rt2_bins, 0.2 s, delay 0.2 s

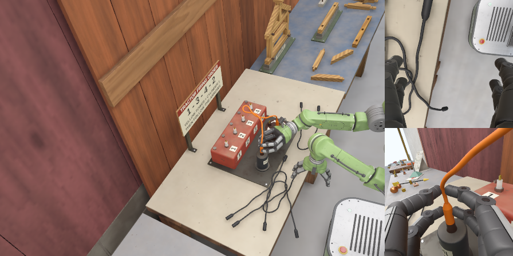R 588 91 148, 61 79 -4, 78 -61 -14, 2, tips 18 -16 145, 18 2 145, -18 11 145, -18 -13 146. L 357 136 64, 9 -8 -99, -99 -6 -8, 126, tips 18 74 147, 18 -74 147, -18 -74 147, -18 74 147. Base. Camera 271 1082 1423, 38 -57 -73, -90 -39 -16

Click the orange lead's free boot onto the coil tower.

0 128 128 128 128 128 128 255 128 128 128 128 128 128 128 128 128 128 128 128 128 128 128 128 128 128 0 128 128 128 128 128 128 128 128 128 128 128 128 128 128 128
